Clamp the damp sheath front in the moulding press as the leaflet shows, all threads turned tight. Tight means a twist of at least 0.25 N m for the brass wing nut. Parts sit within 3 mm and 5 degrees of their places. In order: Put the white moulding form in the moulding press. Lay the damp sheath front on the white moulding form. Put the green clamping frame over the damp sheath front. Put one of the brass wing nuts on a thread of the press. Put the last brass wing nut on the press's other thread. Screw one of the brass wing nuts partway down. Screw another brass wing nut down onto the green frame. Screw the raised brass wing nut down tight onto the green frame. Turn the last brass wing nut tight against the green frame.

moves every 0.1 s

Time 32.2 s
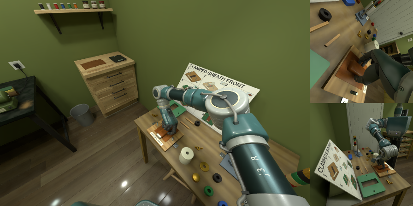C544 R518634335480596482565499424037t515515625i524567626m506567625r490543556l478542551e551556300

R499476500502476499500t500497500i500503500m500504500e506499499
R499477502503468498500t500493500i500512500m500512500r500498503l501498502e504498499
R501484505503464498500t500490500i500517500m500516500r500498507l501498506e503503500
R502491508503463498500t500487500i500519499m500518500l500499504e506508499
R504497509503462499500t500492500m500512500r500500503l500499503e511512499
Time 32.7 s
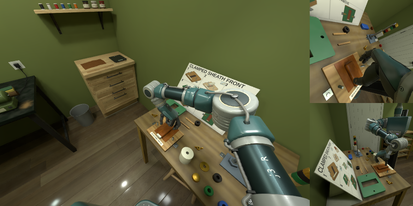C544 R520625337494598479595500470065t515504625i524585626m506584625r490541562l479540556e554556299

R504499509504462500500t500497500r500500502l500500502
R504498509504462500500t500502500r500500502l500500503
R504496510504462500500l501500502e522503495
R505498510504462500500r500500502l501500502e527508493
R507499511504463501500e529500491
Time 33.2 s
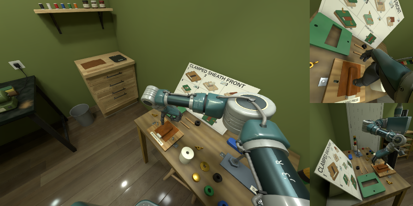C544 R522624343506599485593500537073t515502625i524591625m506590625r490541565l479539559e564558297

R507498513503462502500e528488490
R508498514503462502500r500500501
R508498516503462502500
R510499517502462503500
R511499518501462503500e534497481
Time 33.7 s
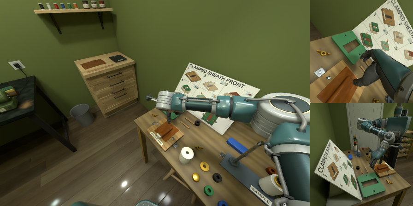C544 R527624351509599495548500588073t515502625i524591625m506590625r490541566l479539559e580553290

R512499520501462503500e532496480
R512499521501462504500e528499481
R513500523500462504500e522503484
R513500524500463504500e516505488
R512500522500467504500
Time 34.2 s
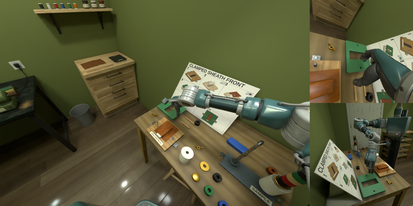C544 R533624363505600499481502598073t515502625i524591625m506590625r490541566l479539559e593553282

R511500520499470503500
R510503518499473503500
R508504517500475503500
R506507512500480502500
R502509506500489500500
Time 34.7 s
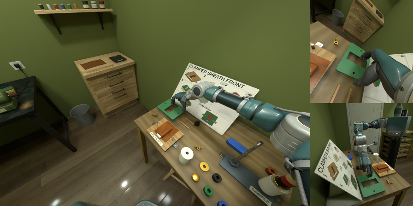C544 R538626372499600499439500579073t515502625i524591625m506590625r490541566l479539559e592563283

R500508501
R499505499
hold
R499501499
R499500499
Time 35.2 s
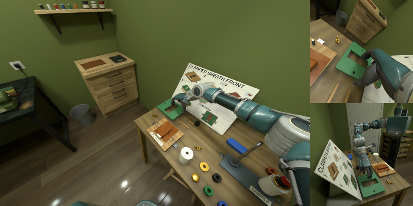C544 R538629372500600499437501577073t515502625i524591625m506590625r490541566l479539559e591565283

hold
hold
hold
R498510500501500501500
R497521501
R497526500501499501500
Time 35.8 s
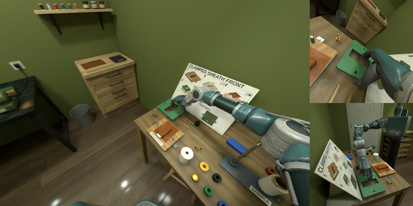C544 R538634373499600500437499577073t515502625i524591625m506590625r490541566l479539559e590568283

R497520500
R498512499
hold
hold
hold
Rt500503500i500494500m500495500
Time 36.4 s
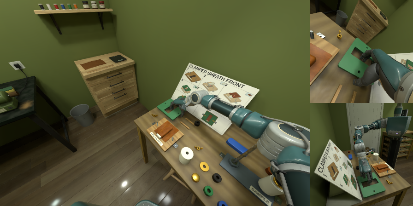C544 R537639373499600501436499577073t515503625i524591625m506590625r490541566l479539559e590571283

hold
Ri500494500m500495500
Rt500503500i500494500m500495500
Ri500494500m500495500
Rt500503500i500495500m500495500
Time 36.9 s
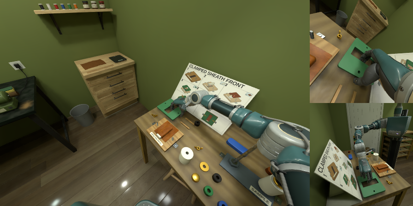C544 R537638373499600501436499577059t515507625i524581625m506581625r490541566l479539559e590571283

Rt500503500i500500501m500495500
Rt500503500i500502500m500495500
Rt500499500i500499500m500499500
Rt501510499i499493499m500495498r500500499l500500499
Rt501522498i499488499m500490497r500500497l500500497
Rt502530495i499486498m500486496
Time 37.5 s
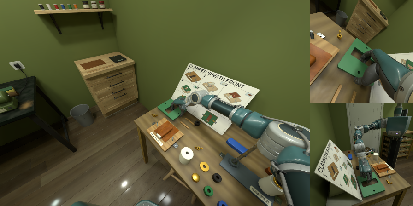C544 R537639373499600500436499577054t515509625i524578625m506578625r490541565l479539558e590571283

R499492499r500500497e501493500
R499479499t502530494i499484497m499484496r500500497l501501498
R497463496l501501498
R494450488r500500497l501501498
R489452473500501499500t501530495r500500497l500500498e518467488
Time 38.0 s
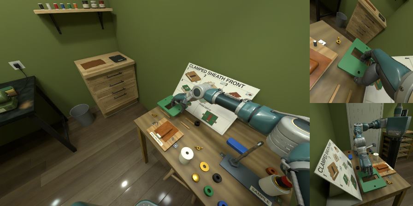C544 R537625371499600500436499577052t515510624i524578625m506578625r490540561l479540555e593563282

R483467456e521468482
R479485443r500501497l500500498e521477480
R477495439e521486478
R476500438e516489481
R476504439499500499500m500485496r500501499l500501499
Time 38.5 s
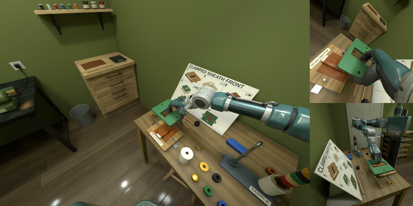C544 R527617344500600501437499578053t515510624i524577625m506578625r490541557l479540552e603551271

R480511449
R487519468
R494523484r499501499l500501499
R497517495
R498509498
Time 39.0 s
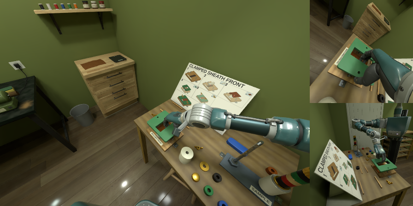C544 R522625328501600500437501578053t514510624i524577625m506578625r490543556l478542551e606554269

R498504500
hold
hold
hold
R499499499
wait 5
R498499500
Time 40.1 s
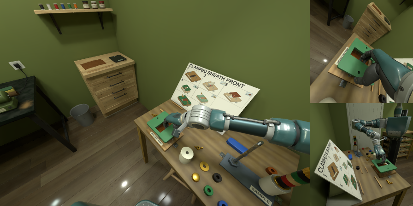C544 R522626328501600499437501578053t514510624i524577625m506578625r490543556l478542551e606555269

Rt503530495
hold
hold
R499502493502500501500
R499504488504500503500
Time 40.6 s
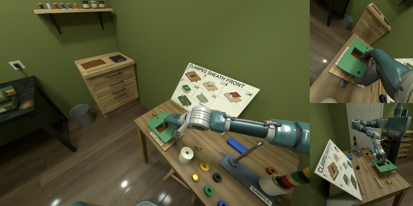C544 R522626327500600501437499578053t515510624i524577625m506578625r490543556l478542551e606556269

R500506487504500503500
R500506491503500502500
R499506496502500501500
R499505499501500501500
R499503500
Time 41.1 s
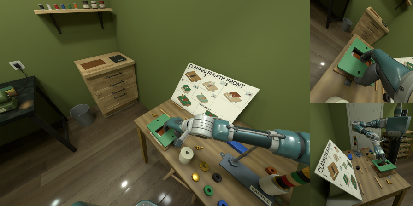C544 R522629324496600505437494578053t515510624i524577625m506578625r490543556l478542551e609561265

R499502500
hold
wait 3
R498499499500499500500
R498499499499499499500
R498500500499500498500
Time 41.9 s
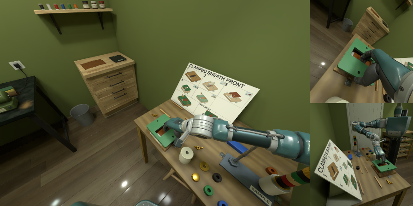C544 R522630324497600504436495577053t515510624i524577625m506578625r490543556l478542551e609561265

R498501500498500498500
R499501500498500498500
hold
R498500500
R498500499500500500500
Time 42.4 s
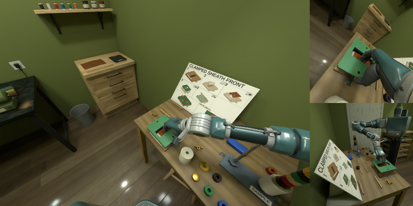C544 R522631325500600502436499577053t515510624i524577625m506577625r490543556l478542551e608560267

hold
hold
R499499499500500500500t501516499i499492499m500492499
Rt501500500i500500501m500499500
R499498500t500499500i500501500m500501500
R499497499t500499500i500501500m500501500
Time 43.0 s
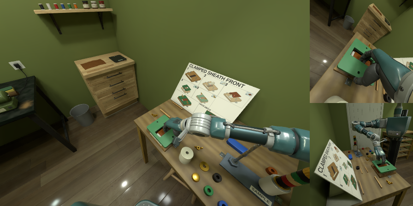C544 R522630324500600501436499577056t515508624i524579626m506579626r490543556l478542551e607560267

R499493499t500499500i500502500m500502500e500493500
R499491499t500498500i500502500m500502500e501491500
R498491500t500495500i500508500m500508500r500500503l500498503
R498494500t500497500r500499504l500499503
Rt500499500r500498507l500499503
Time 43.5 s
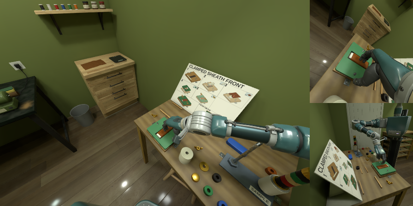C544 R521628325500600501436499577067t515504624i524586626m507586626r490542558l478541553e607557267

R499499499t500501500l501498504
Rr500500504
Rt500501500r500500502l501499503
Rt500501500r500500502
Rl500500502
R498500501500501500500t500503500i500498500m500497500r500500502l500500502
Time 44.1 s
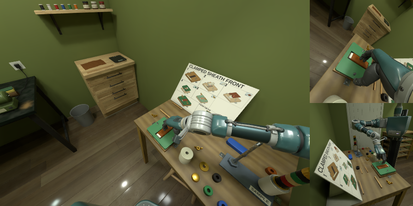C544 R521628325500600501437499577067t515505624i524587626m507587626r490541565l478539558e608557267

R495500507500508500500t500508500i500492500m500491500
R490500516499517500500t500512500i500489500m500488500
R485500526499527500500t500512500i500489500m500488500
R480500535500534500500t500510500i500488500m500487500e466512535
R477500541500537500500t500510500i500489500m500494500e458510539
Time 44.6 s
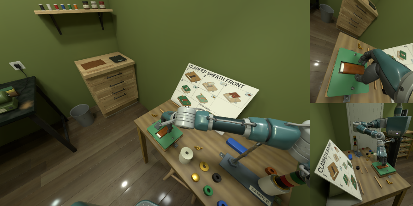C544 R515628337500600500473500596036t515520624i524572626m507570626r490541566l478539559e599562277

R475500544500538500500t500509500i500494500m500494500e448508541
R472500550500535499500t500502499i499497499m500496499
R470500554500530499500t501513497i499491498m499490497r500500498l501500499
R472501549500519500500t500500499i500499500m500499500r500499500l501500500
R478502540t501510498i500496499m500496499r500500499l501500499
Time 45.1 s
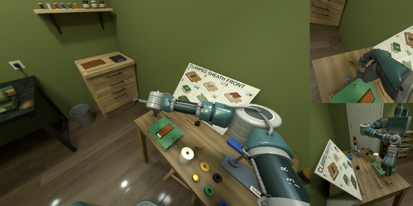C544 R502628362500600499522501598018t516530623i524563625m506563625r490540566l479539559e570566295

R487503524t499496502i500503501m500504501r500500501l500500501
R494505511
R499505503m500503501
R500503500
hold
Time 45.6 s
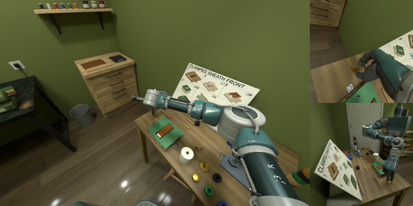C544 R499630367500600500522500598023t515528625i523565625m506566625r490541566l479539560e563568297

hold
R500500500
hold
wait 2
R499507499
R499514500
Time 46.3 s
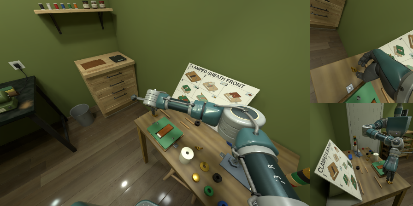C544 R499631367500600500522500598023t515528625i523565625m506566625r490541566l479539560e563568297

R499519501500501500500
R499519501
R499517499e497516498
R500513499e499515497
R500507499e499511498
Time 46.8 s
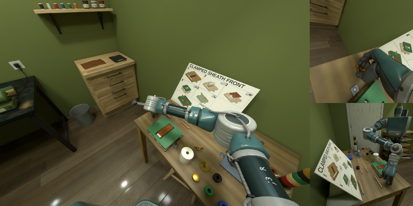C544 R499640367500600500523500597023t515528625i523565625m506566625r490541566l479539560e562575296

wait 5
R500500499
hold
R500500499
hold
hold
Rt500507500i500495500m500495500
hold
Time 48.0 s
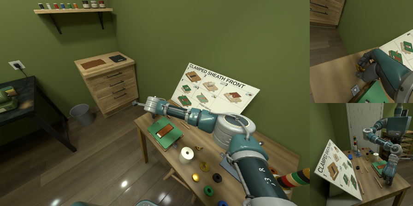C544 R499640367500600500523500597021t515529625i523564626m506565625r490541566l479539560e562576296

Rt500507500i500494500m500495500
Rt500506500i500494500m500495500
Rt500502500i500498500m500499500
Rt501506498i500498499m500498499r500500499l500500499
Rt501510496i499497498m500497498r500500497l501500497
